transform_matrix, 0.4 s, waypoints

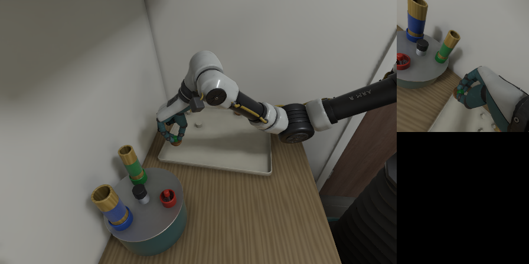R 599 -445 925, 0 0 -100, 92 -39 0, 7, tips 15 35 124, 24 56 125, 6 58 125, -10 43 56, -22 41 51. Base. Camera 649 -4 1325, -20 -72 -67, -93 34 -9
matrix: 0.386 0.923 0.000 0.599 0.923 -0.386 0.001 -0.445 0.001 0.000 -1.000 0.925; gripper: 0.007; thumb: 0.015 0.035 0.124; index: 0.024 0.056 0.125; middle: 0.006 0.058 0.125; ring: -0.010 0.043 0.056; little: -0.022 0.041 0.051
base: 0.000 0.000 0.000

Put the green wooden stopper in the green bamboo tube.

matrix: 0.356 0.934 0.000 0.687 0.934 -0.356 -0.001 -0.405 -0.001 0.000 -1.000 1.019; gripper: 0.000; thumb: 0.015 0.045 0.121; index: 0.023 0.053 0.124; middle: 0.006 0.053 0.123; ring: -0.010 0.042 0.056; little: -0.021 0.041 0.051
